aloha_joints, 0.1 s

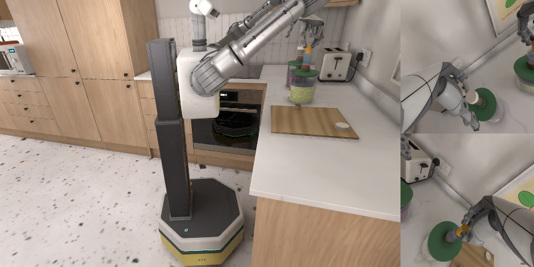R joints 124 32 -80 78 -92 95 -99, 578 83 1177, 0 -4 -100, 98 -21 1, 16, tips 16 32 134, 26 65 136, 7 65 135, -11 45 63. L joints 84 78 -41 106 93 -88 31, 623 320 1204, 0 0 -100, -94 34 0, 104, tips 9 10 133, 25 -112 135, 6 -113 135, -11 -113 131. Torso joints 614. Base. Camera 52 -993 1311, -2 88 -47, 100 -1 -6
[1.462, 1.368, -0.707, 1.855, 1.632, -1.533, 0.541, 1.00, 0.009, 0.010, 0.133, 0.025, -0.112, 0.135, 0.006, -0.113, 0.135, -0.011, -0.113, 0.131, 2.173, 0.556, -1.390, 1.353, -1.606, 1.657, -1.722, 0.16, 0.016, 0.032, 0.134, 0.026, 0.065, 0.136, 0.007, 0.065, 0.135, -0.011, 0.045, 0.063, 0.614, 0.000, 0.000, 0.000]

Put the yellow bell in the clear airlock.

[1.462, 1.367, -0.708, 1.855, 1.632, -1.533, 0.541, 1.00, 0.009, 0.010, 0.133, 0.025, -0.112, 0.135, 0.006, -0.113, 0.135, -0.011, -0.113, 0.131, 2.168, 0.552, -1.397, 1.364, -1.613, 1.655, -1.713, 0.02, 0.015, 0.037, 0.133, 0.025, 0.062, 0.135, 0.007, 0.063, 0.134, -0.011, 0.045, 0.065, 0.614, 0.000, 0.000, 0.000]
